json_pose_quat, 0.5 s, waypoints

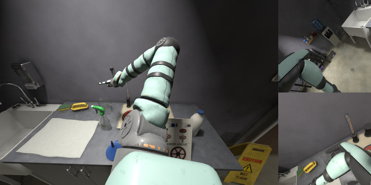R 352 -626 375, 97 5 -26, -12 -79 -60, 61, tips 13 -11 103, 13 89 104, 5 37 63. L 349 436 657, 0 0 -100, -100 0 0, 81, tips 13 10 103, 18 -89 104, 3 -90 105. Base. Head -80 33. Camera 5 -88 699, 14 -82 -55, -99 -17 0
{"right": {"position": [0.352, -0.626, 0.375], "rotation": [0.213, -0.756, 0.239, -0.571], "gripper": 0.061, "thumb": [0.013, -0.011, 0.103], "index": [0.013, 0.089, 0.104], "middle": [0.005, 0.037, 0.063]}, "left": {"position": [0.349, 0.436, 0.657], "rotation": [0.002, -0.707, 0.707, -0.001], "gripper": 0.081, "thumb": [0.013, 0.010, 0.103], "index": [0.018, -0.089, 0.104], "middle": [0.003, -0.090, 0.105]}, "base": [0.000, 0.000, 0.000], "head": [-1.399, 0.583]}

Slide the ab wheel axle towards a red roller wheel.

{"right": {"position": [0.336, -0.637, 0.373], "rotation": [0.181, -0.761, 0.263, -0.565], "thumb": [0.013, -0.010, 0.103], "index": [0.014, 0.089, 0.104], "middle": [0.005, 0.036, 0.063]}, "left": {"position": [0.350, 0.437, 0.658], "rotation": [0.000, -0.707, 0.707, 0.000]}, "head": [-1.398, 0.583]}
